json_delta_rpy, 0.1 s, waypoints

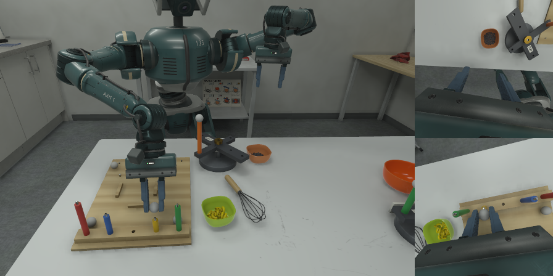R 651 -227 842, 39 -10 -92, -25 -97 -1, 23. L 379 228 1021, 0 0 -100, -46 -89 0, 64. Base. Camera 1106 -262 1265, -83 30 -48, 34 94 1

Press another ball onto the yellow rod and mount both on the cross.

{"right": {"position": {"x": 10.0, "y": -1.8, "z": -0.2}, "rotation": {"roll": -0.5, "pitch": 0.1, "yaw": 0.2}, "grip": 0.10}, "left": {"position": {"x": 0.2, "y": 0.0, "z": -0.4}}, "base": {"forward": -0.1, "left": 0.0, "turn_left": 0.0}}
